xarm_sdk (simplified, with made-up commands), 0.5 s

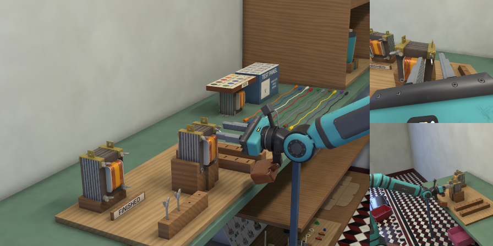R 729 107 183, 99 15 0, 14 -92 36, 34. Base. Camera -61 1214 653, 61 -73 -31, -77 -64 -3
arm.set_servo_cartesian([728.9, 107.5, 182.9, 89.6, -68.7, 99.1])
arm.set_gripper_position(265)
base.move(0.0, 0.0, 0.0)

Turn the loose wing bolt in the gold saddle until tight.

arm.set_servo_cartesian([728.2, 107.5, 182.7, 89.8, 4.4, 98.6])
base.move(0.0, -0.1, 0.0)
